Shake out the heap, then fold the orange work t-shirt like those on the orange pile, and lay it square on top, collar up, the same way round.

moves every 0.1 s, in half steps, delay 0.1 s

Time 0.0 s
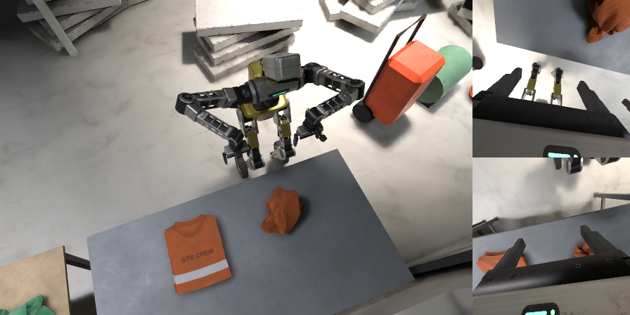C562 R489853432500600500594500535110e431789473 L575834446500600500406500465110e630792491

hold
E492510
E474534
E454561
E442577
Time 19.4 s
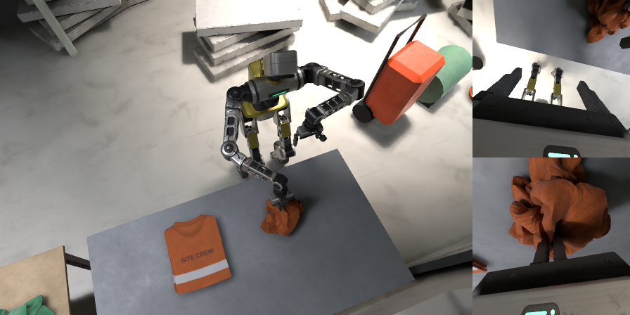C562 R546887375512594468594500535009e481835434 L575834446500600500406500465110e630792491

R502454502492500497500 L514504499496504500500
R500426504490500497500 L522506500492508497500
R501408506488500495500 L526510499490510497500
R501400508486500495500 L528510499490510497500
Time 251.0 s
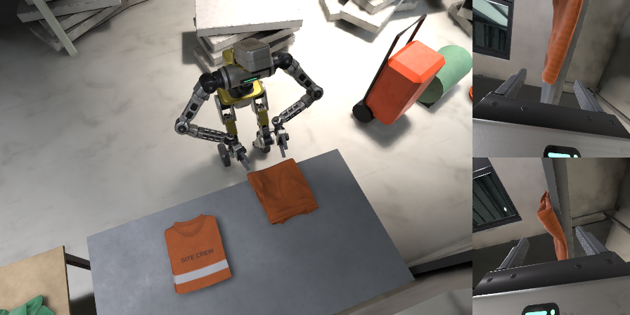C562 R505904444554504416500600505093e408875498 L559904464515504401497600504094e607876555

R514500467520500509500 L509502469521500508500
R515502465524500509500 L511502466523500508500
R517502466524500509500 L509504465523502508500
R517502466524500509500 L509504465524502511500
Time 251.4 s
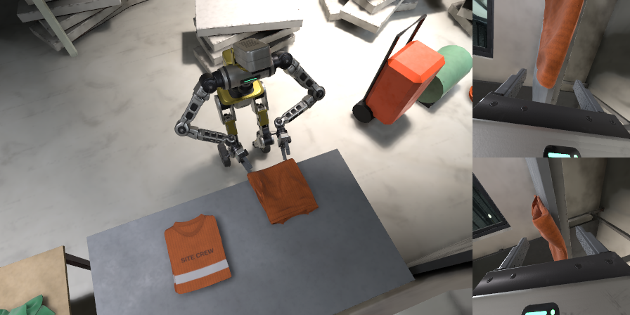C562 R508904436553522418493597521093e410873493 L561904457514521403491598520094e609873552

R517504466523500508500 L508504467522500510500
R514504473519500507500 L506502472519500507500
R511504483513500505500 L503502480513500505500
R505500491508500503500 L502500490508500503500
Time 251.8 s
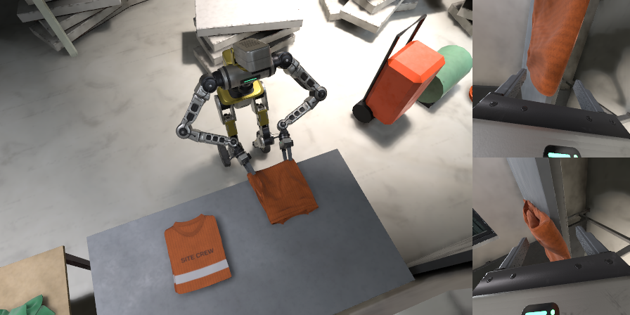C562 R511905431551536422488593535093e414870487 L562905451512535407486593533094e610869547

hold
hold
hold
R501502496498500499460 L505500493498500499460
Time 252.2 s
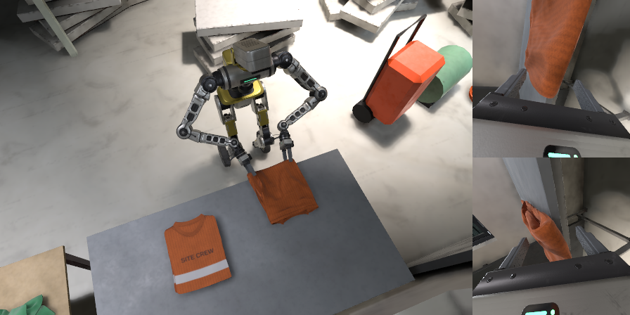C562 R511905430551537423488592536093e414869486 L562905451512537408485593535094e610869546

R502504494498500499460 L506500489498498499460
R501502496500500500460 L503498492500498500460e500494489
R501500498500500500460 L501498498500500500460
R500500500500500500460 L500500500500500500490
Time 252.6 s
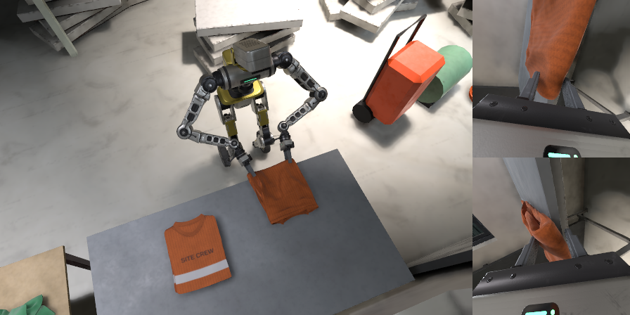C562 R512905429551536422488593535022e414870486 L563905449513536408485593534016e610868545

R500500500500500500490 L500502500500500500492
R500500500500500500494 L500500500500500500490
R500500500500500500494 L500500500500500500490
L500500500500500500490
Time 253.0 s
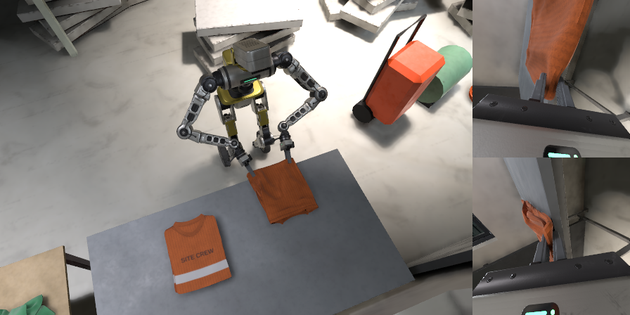C562 R512905429551536422488593535008e414870486 L563905449513536408485593534023e610868545

L498500499500500500490
L498500499500500500491
L500502500500500500493
L500502500500500500495
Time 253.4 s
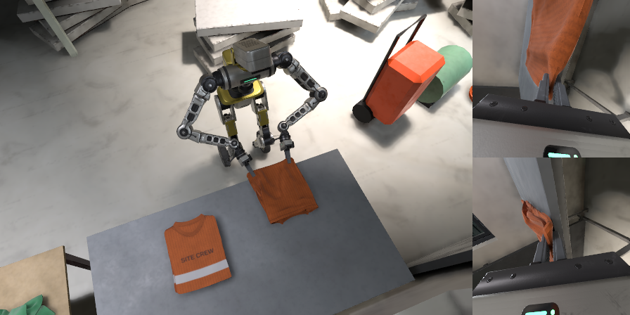C562 R512905429551536422488593535008e414870486 L563905449513536408485593534009e610868545

hold
hold
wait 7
R501492498506500502500 L503492499506500502500
R500480496509500503500 L503480497509500503500
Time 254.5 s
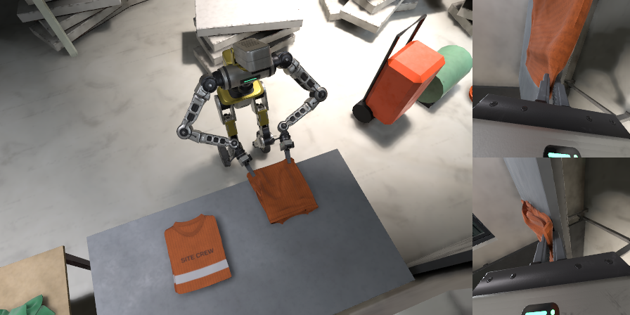C562 R512904429551538423487592537008e414869486 L563904449513537408485592535008e610868545

R500468494515500506500 L504468495515500506500
R500460494519500507500 L505460493519500507500
R501456492521500508500 L505456491521500508500
R501458492521500508500 L505456493521502508500
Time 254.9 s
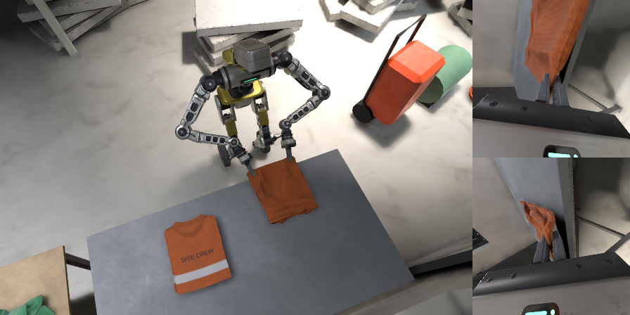C562 R512896428549550428483586548008e414862480 L564897448511550414481586547008e613861541

R501458492521500508500 L505456493521502508500
R501456492521500508500 L503456492521500508500
R501456492521500508500 L503456491521500508500
R503456492521500508500e514458473 L503458491521500508500
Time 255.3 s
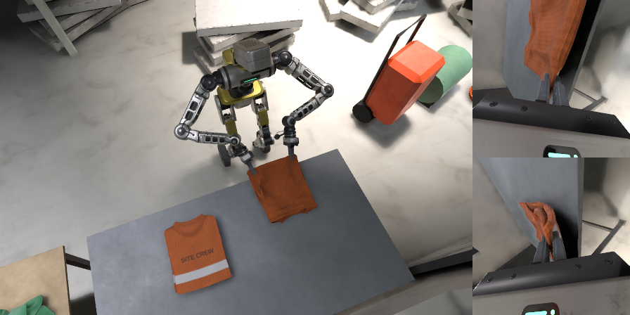C562 R512887426546563437478577561008e416853474 L565887446507563422477577560008e615852537

R503456491517500506500 L503456491517500506500
R504456489513500505500 L504456489515500506500
R505456487513500505500 L505456487513500505500
R507456488513500505500 L505456487511500504500
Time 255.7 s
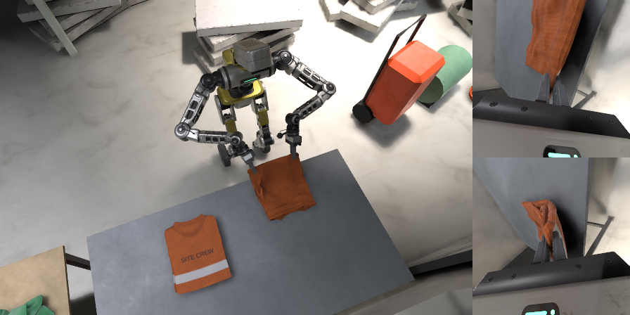C562 R513877424543572445475568569008e419846470 L566877444504572430474568569008e615845532

R506456485511500504500 L506456485511500504500e497462480
R506456485511500504500 L506456485513500505500e495462479
R506458485511500504500 L506456485513498505500
R506456485511500504500 L506458485511498504500
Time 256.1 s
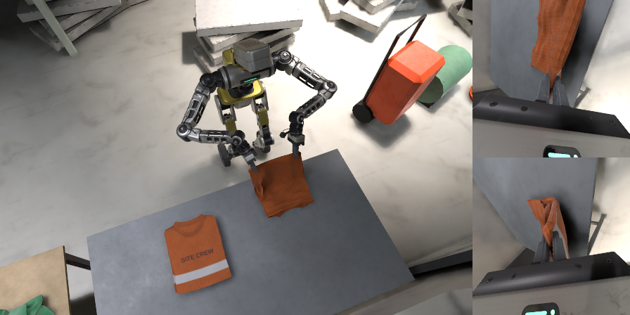C562 R514868420541577452473561575008e424841466 L567868440502578437471560574008e613837528

R506456485513500505500 L506456485511500504500
R506456485513500505500 L507456486513500505500
R506456485511500504500 L506456485513500505500
R505456487511500504500 L505456487511500504500
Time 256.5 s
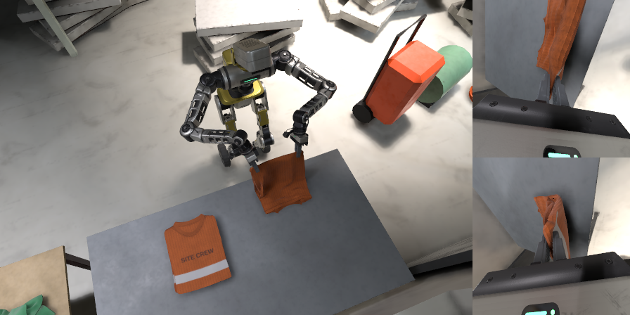C562 R516858417538583459471553580008e430835463 L568858437499583445469552580008e610831523

R504456489509502503500 L505454487509500503500
R505454487508502503500 L505454487508500503500
R506454485507500505500 L506454485508500503500
R506454485507500505500 L506456485506500502500
